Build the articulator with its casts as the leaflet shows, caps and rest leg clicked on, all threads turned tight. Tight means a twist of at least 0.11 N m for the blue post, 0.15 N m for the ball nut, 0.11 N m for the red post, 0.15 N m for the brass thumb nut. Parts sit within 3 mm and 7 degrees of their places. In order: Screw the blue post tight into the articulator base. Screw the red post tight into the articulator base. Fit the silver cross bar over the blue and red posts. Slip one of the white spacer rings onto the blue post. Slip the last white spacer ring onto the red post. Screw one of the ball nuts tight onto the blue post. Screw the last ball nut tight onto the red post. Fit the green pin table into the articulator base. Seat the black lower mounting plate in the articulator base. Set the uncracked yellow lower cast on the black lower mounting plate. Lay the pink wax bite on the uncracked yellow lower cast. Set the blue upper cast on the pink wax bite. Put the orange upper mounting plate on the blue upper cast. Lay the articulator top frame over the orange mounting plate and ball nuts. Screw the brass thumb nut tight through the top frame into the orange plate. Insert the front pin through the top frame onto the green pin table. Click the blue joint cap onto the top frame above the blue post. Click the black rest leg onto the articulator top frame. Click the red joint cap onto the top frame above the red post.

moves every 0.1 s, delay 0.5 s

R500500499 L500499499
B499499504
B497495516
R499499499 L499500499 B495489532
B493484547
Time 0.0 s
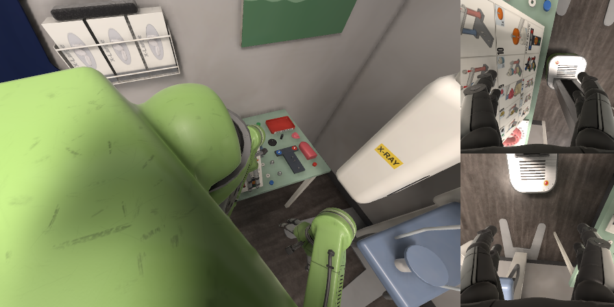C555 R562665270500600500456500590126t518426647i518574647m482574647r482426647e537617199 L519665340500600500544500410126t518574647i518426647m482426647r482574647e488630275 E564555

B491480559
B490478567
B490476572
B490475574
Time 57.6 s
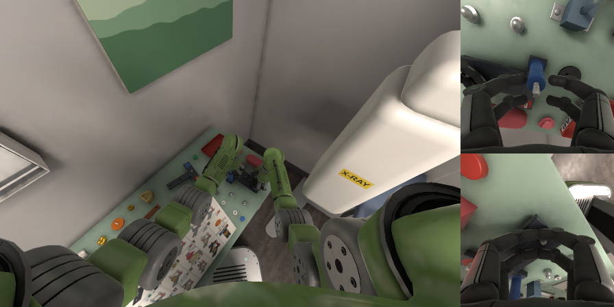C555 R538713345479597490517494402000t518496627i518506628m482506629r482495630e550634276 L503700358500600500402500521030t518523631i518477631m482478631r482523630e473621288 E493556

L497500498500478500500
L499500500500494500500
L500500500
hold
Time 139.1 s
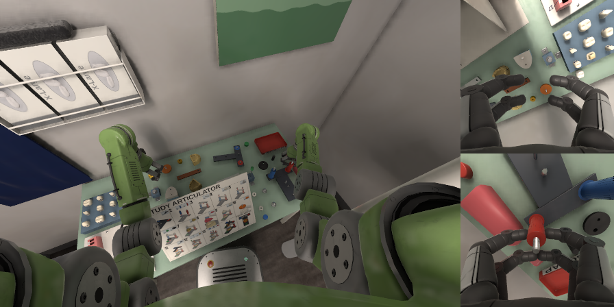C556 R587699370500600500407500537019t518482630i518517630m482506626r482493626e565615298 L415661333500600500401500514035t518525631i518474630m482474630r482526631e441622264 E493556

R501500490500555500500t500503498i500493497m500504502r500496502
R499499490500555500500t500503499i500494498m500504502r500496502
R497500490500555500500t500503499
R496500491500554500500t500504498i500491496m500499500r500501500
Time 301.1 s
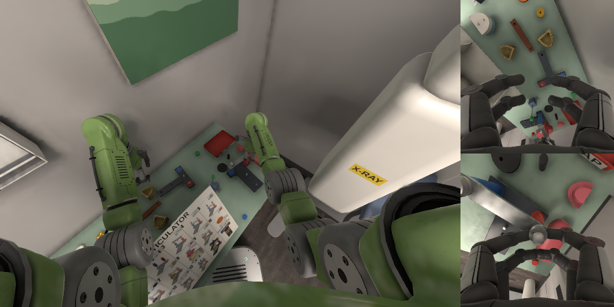C556 R529686374500600500529500596016t517486630i518518630m482505629r482495630e542613298 L417644327500600501473500596037t518526630i518474631m482474630r482526630e444604257 E493556

Ri497468476
Ri497468476
R501500499500503500500i497468476
R501500498500510500500i497468476
R500499497500517500500i497468476
R500500497500514500500i497468476
R501500498500507500500i496468476
Ri496468476
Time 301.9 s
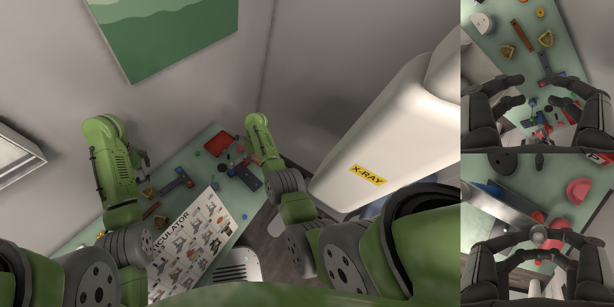C556 R529686374500600500532500595016t516486630i518518630m482505629r482495630e541612298 L417644327500600501473500596037t518526630i518474631m482474630r482526630e444604257 E493556

Ri496468476
Rt503520483i496468476
Ri496468476
Ri496468476
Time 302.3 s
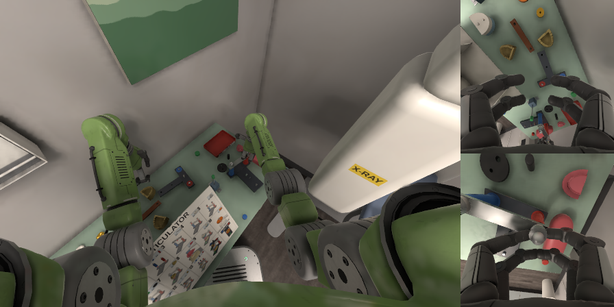C556 R529686374500600500546500589016t516486630i518518630m482505629r482495630e541612298 L417644327500600500473500596037t518526630i518474631m482474630r482526630e444604257 E493556

Ri496468476
R501500499500503500500i496468476
R500500498500511500500t503520484i495468477
R499500497500518500500i495468476
R500500497500514500500i495468477
Ri495468476
R498499500i495468476
Ri495468476
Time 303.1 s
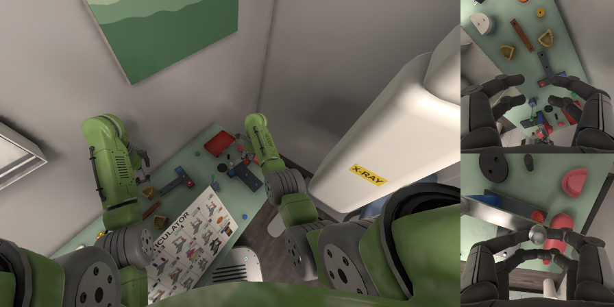C556 R529686373500600500551500586016t516486630i518518630m482505629r482495630e541612298 L417644327500600501473500596037t518526630i518474631m482474630r482526630e444604257 E493556

Ri495468476
Ri495468476
Ri494468476
Ri494468476
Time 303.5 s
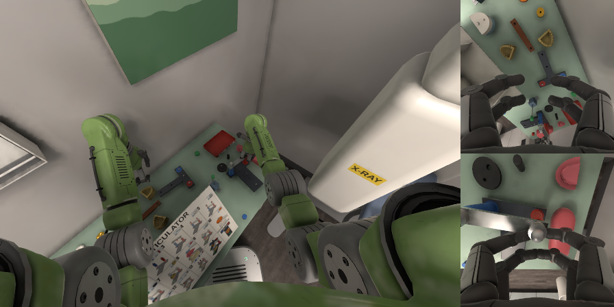C556 R528686373500600501561499579015t517486629i518517630m482505629r482495630e541612297 L417644327500600501473500596037t518526630i518474631m482474630r482526630e443604257 E493556

Rt502517488i498474483m500477481r500524481 L500499500
Rt501506497i498490496m500491495r500509495 L503498503500501500500
R498498500t500499500i500499500m500499500r500501500 L506496508500503500500
Ri500501500m500501500r500499500 L513493516500505500500
Rt500499499i500501500m500501500r500499500 L520491525500507500500
Rt500499499i500502499m500502499r500498499 L529490533500510500500
R499498500t500496499i500505499m500506499r500494499 L537491536500512500500
R500494500t501492500i500511499m500515500r500486500 L546492533501513500500
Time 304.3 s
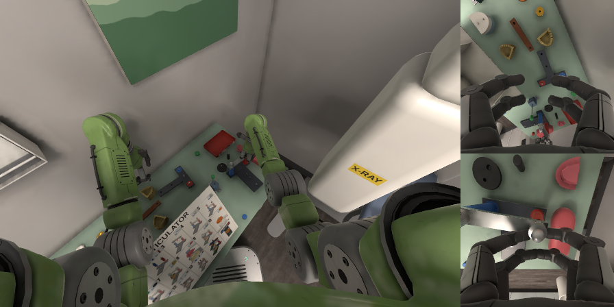C556 R528686373500600501561499579017t517485630i518518631m482505630r482494630e541612297 L418644329500600500475500597037t518526630i518474631m482474630r482526630e443604259 E493556

R501488499t501486501i500516505m500519501r500481501 L552495524501513500500
R502478498t501490501i500511505m500516501r500484501 L556498507501513500500
R504470499500498500500t501496501i500504502r500490500 L556501489501513499500
R506473499500487500500i500498497 L553504474501513499500
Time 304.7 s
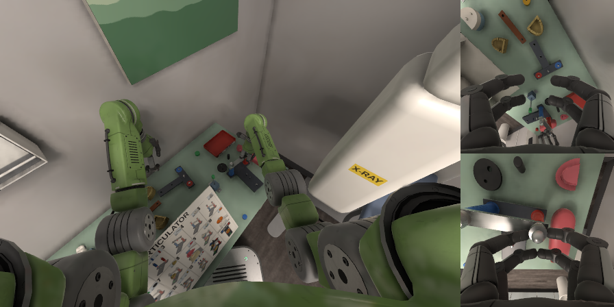C556 R528685373500600500561500579024t517482630i518521630m482508630r482491630e541612297 L430640341500600499488501599037t518526630i518474631m482474630r482526630e445600269 E493556

R508484499500474500500i500496496m500502500 L547506467500513499500
R508491500499467500500i500496497 L537508468500511500500
R508494501499466500500i500497499 L528509473500509499500
R507496501500470500500 L519508481499506499500
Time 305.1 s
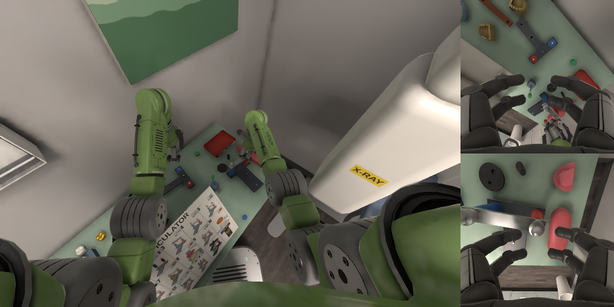C556 R529677373500600501560500580049t518470631i518535634m482527631r482473631e541609295 L452640345499600500507500600037t518526630i518474631m482474630r482526630e452600271 E493556

R506497501500476500500 L511506488499504499500
R504498500500483500500
R502498499500489500500 L501501497
L500499498500500500500
